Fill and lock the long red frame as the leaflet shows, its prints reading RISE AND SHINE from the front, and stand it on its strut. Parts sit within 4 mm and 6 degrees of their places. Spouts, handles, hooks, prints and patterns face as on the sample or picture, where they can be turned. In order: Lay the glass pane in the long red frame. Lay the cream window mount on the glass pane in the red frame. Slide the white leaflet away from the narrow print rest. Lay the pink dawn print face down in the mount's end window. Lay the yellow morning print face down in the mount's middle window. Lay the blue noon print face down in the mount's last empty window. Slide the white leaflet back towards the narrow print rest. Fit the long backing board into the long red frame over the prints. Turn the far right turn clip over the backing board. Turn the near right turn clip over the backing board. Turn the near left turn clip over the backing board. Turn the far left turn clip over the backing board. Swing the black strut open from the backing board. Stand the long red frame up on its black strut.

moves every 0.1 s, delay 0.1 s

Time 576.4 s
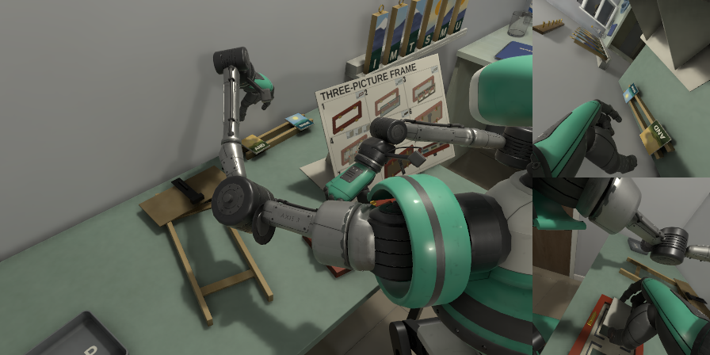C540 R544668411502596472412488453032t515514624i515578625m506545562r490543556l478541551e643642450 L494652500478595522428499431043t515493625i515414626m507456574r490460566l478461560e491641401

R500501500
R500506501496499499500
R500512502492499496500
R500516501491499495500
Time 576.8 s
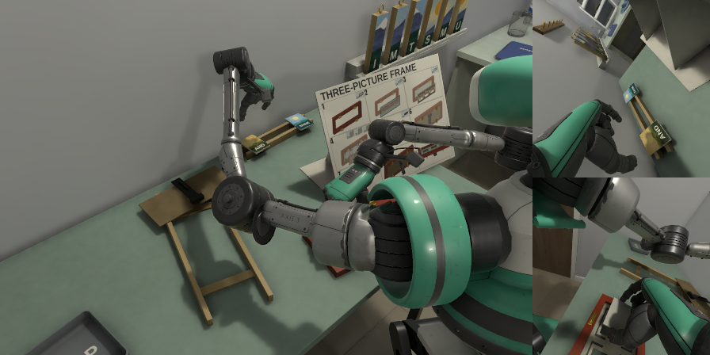C540 R544671411505594466412488453032t515514624i515578625m506545562r490543556l478541551e643644449 L494652500478595522428500431043t515493625i515414626m507456574r490460566l478461560e491641401

R500516501492500496500
R500511501496500498500
R500506501
R500503502
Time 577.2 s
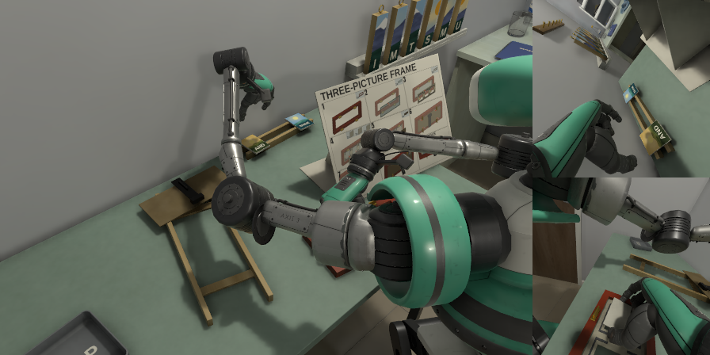C540 R544676411509591459412488454032t515514624i515578625m506545562r490543556l478541551e642648447 L494652500478595522428500431043t515493625i515414626m507456574r490460566l478461560e491641401

R500502503
R501500503
R501499503t500509499i501491499
Rt499503500i500497500
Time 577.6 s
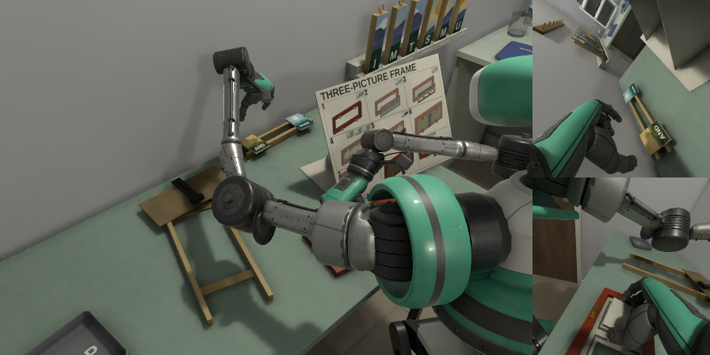C540 R544676412509591459412488454032t516514624i516578625m506545562r490543556l478541551e642648447 L494652500478595522428500431043t515493625i515414626m507456574r490460566l478461560e491641401

Rt500499500i500501500
R500500500t500499500i500501500
Rt500498500i500502500
Rt500497500i500502500
hold
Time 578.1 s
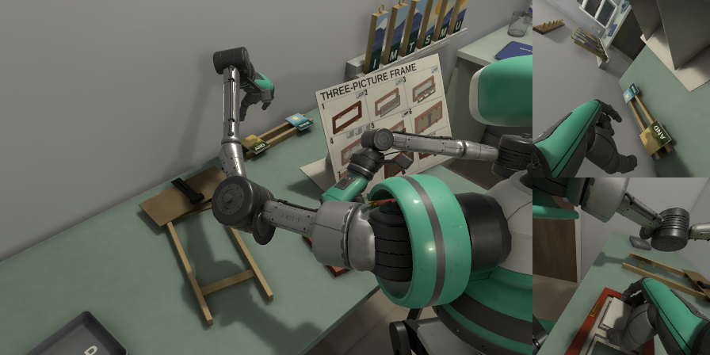C540 R544677412509591460412488454036t516512625i516580625m506545562r490543556l478541551e642648447 L494652500478595522428500431043t515493625i515414626m507456574r490460566l478461560e491641401

Rt500499500m500499504r500499502l500499502
Ri500501500m500499506r500500504l501498505
R499500499499500501500m500500506r500499504l500499504
R497501498498500503500m500500506r500498506
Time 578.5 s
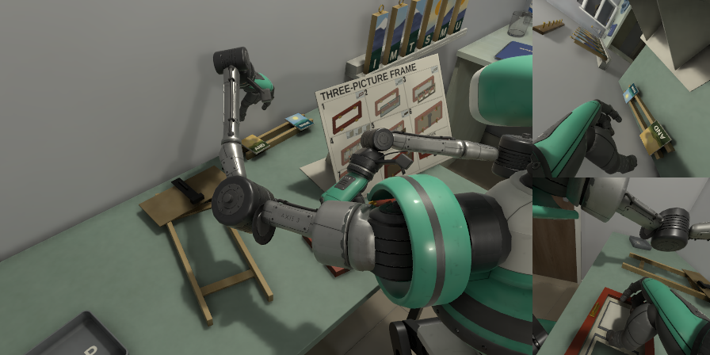C540 R544677412509591459412488454037t516511625i515582625m506544567r490543559l478540554e642649447 L494652500478595522428500431043t515493625i515414626m507456574r490460566l478461560e491641401

R497501498498500504500m500500505l500500502
R497500498499500503500m500499505r500500503
Rr500500502
Rt499501500r500500502l500500502
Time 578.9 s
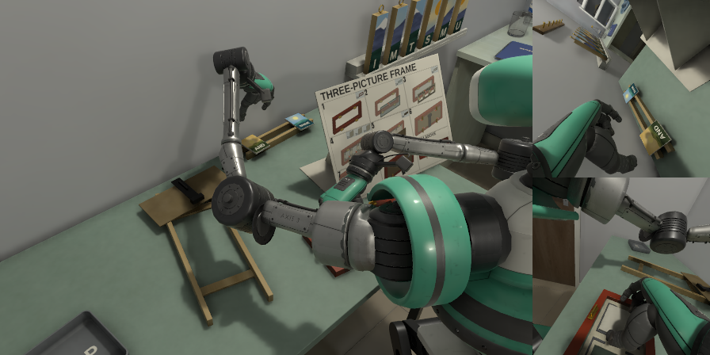C540 R543677412505590457413483454037t516511625i515582625m506544573r490541564l478540556e642650446 L494652500478595522428500431043t515493625i515414626m507456574r490460566l478461560e491641401

R500500500499500500500
hold
Rl501500501
Rt500497500i500503500 L500500499t500498500i500501500
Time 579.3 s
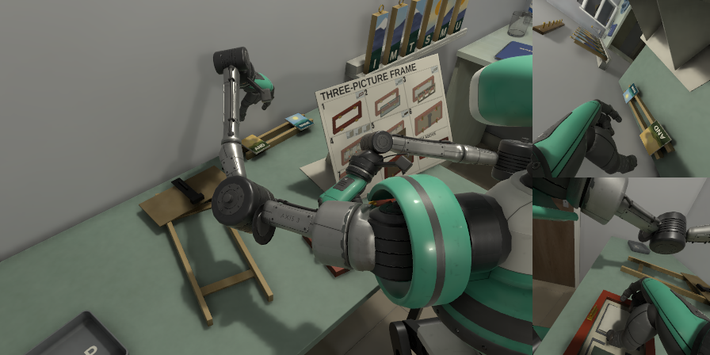C540 R543677412505590457413482454037t515511625i515582625m506543574r490541566l478540558e642651446 L494652500478595522428500431043t515493625i515414626m507456574r490460566l478461560e491641401

R501496499t500495500i500504500l501500501 L500506499t500497500i500503500r500500499
R501491499 L501513499t500499500i500501500r499500500
R500485500t500498500 L501520499t500498500i500503500
R500481500 L501523499t500501500i500499500
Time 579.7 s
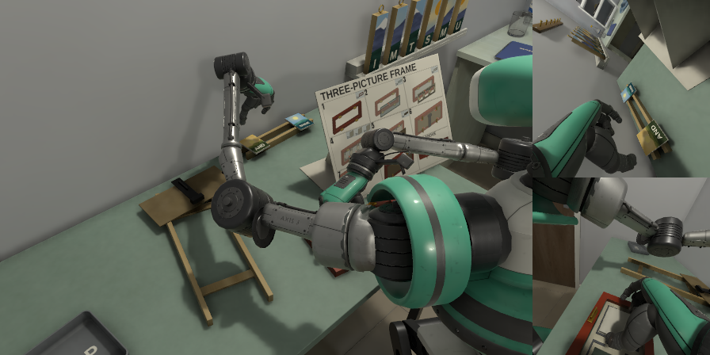C540 R543673412505590457413482454043t515507625i515586625m506543574r490541566l479540559e642649447 L494657500478595522428500431040t515491625i515416626m507456574r490460566l478461560e491643399

R500478499e499487504 L500521498
R501479499 L500516498t500501500r501500500
R501483499 L500508499
R500489499
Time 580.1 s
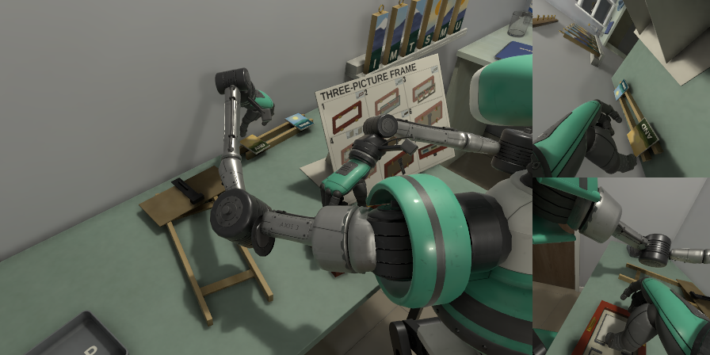C540 R543665411504590457413482454043t515507625i515586625m506543574r490541566l479540559e642645448 L494664500478595522428500431041t515492625i515415626m507456574r490460566l478461560e491646397

R500494500
hold
hold
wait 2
L500506500
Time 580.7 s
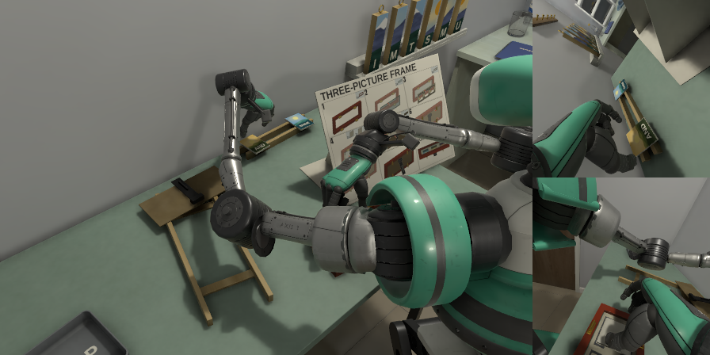C540 R543663411504590457413482454043t515507625i515586625m506543574r490541566l479540559e641644448 L494664500478595522428500431041t515492625i515415626m507456574r490460566l478461560e491646397

L500513500
L499518501500499500500
L499520501
L500518500
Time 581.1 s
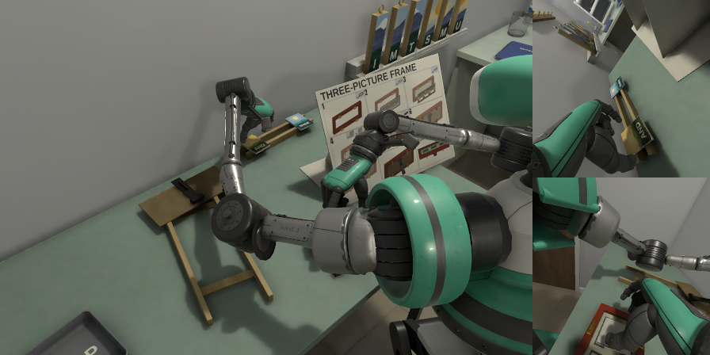C540 R543663411504590457413482454043t515507625i515586625m506543574r490541566l479540559e641644448 L494672500478595522429500430041t515492625i515415626m507456574r490460566l478461560e491649395

L500514500
L500510500
L500507500
L500503500
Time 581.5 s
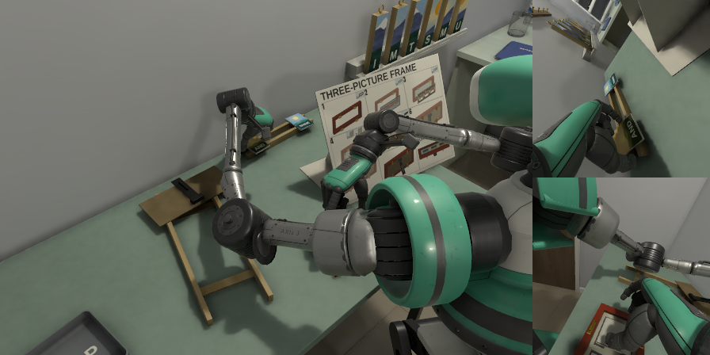C540 R543663411504590457413482454043t515507625i515586625m506543574r490541566l479540559e641644448 L494677500478595522429500430041t515492625i515415626m507456574r490460566l478461560e492650395

hold
Lt500498500i500502500
Lt500493500i500508500
Lt500489500i500511500
Lt500498500i500502500
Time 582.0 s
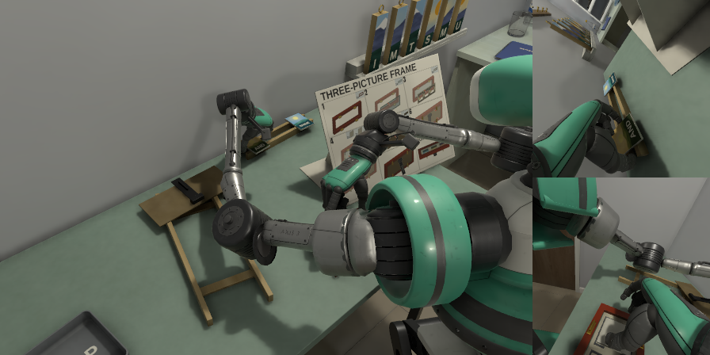C540 R543663411504590457413482454043t515507625i515586625m506543574r490541566l479540559e641644448 L494677500478595522429500430035t515488625i515420626m507456574r490460566l478461560e492651395

Lt501494499i501505499m500500499r500500498l501500498
Lt501490499i501510499m500500497r500500497
Lt501489499i501511499l501500497
Lt500488499i501512499m500500497r500500497
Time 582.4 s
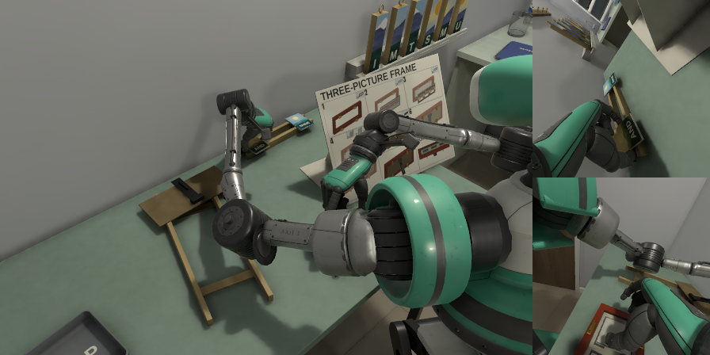C540 R543663411504590457413482454043t515507625i515586625m506543574r490541566l479540559e641644448 L494677500478595522429500430031t515486624i515422626m507456571r491460564l479461558e492651395

Lt500487498i501512498m500500497r500500497l500500497
Lm500500497r500500497
Lm500500497r500500497l500500498
R500498501501500500500t500499500i500502500 Lm500500497r500500497l500499498
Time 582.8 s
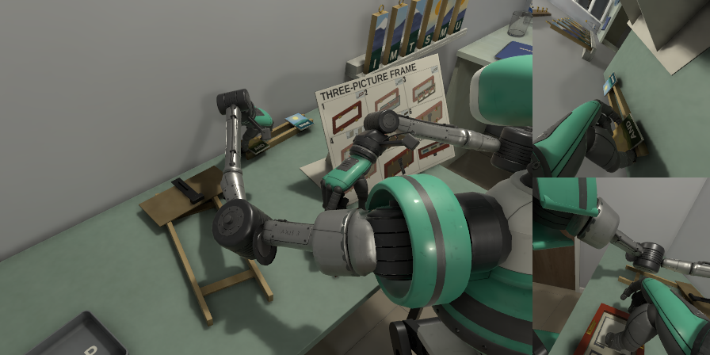C540 R543663411504590457413482454043t515507625i515586625m506543574r490541566l479540559e641644448 L494677500478595522429500430031t515485624i515422625m507456568r491460560l479461555e492651395

R502493505504499503500 L501496499
R504487511507497507500 L501490499500500499500m500500497r499499498l500499498
R507477520511494511500 L503481497500500498500
R509469528515492515500 L507474496499499497500
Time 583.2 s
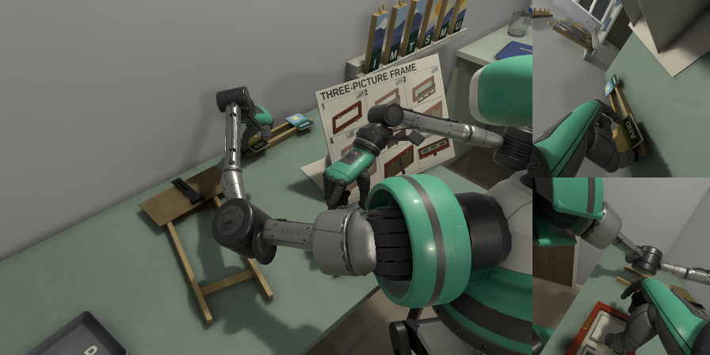C540 R544658417497594466417479448045t515506625i515588625m506543574r490541566l479540559e644642450 L494673500480595522429501430031t515485624i515422625m507456564r490460557l479459552e491649395

R510466531518491517500 L513467495496498491500t501488499m500499499r500499499l500499499
R510465532519491518500e515484506 L518462496494498485500
R510465533519491518500e515485506 L522459496492498479500
R510465533518491518500e514489504 L526458496490497475500m500499499r500498499
